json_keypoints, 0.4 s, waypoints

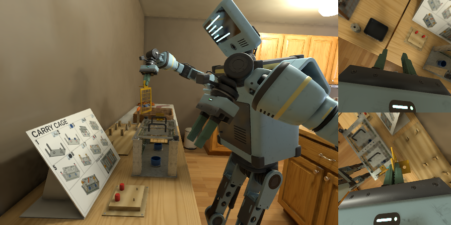R 460 -382 1242, 26 37 -89, 78 -62 -3, 3. L 432 354 1122, 50 0 -86, 1 -100 1, 40. Base. Camera 625 770 1270, -27 -95 -17, -96 26 5
{"right": {"points": [428.7, -425.9, 1348.8, 450.9, -374.4, 1242.1, 469.2, -389.0, 1241.4]}, "left": {"points": [371.8, 354.9, 1226.2, 432.5, 324.6, 1122.8, 432.1, 384.2, 1122.2]}, "base": [0.0, 0.0, 0.000]}

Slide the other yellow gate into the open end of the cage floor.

{"right": {"points": [433.5, -271.0, 1375.8, 465.2, -235.7, 1265.1, 475.6, -253.3, 1264.3]}, "left": {"points": [372.2, 355.5, 1225.8, 432.8, 325.2, 1122.4, 432.4, 384.8, 1121.9]}}
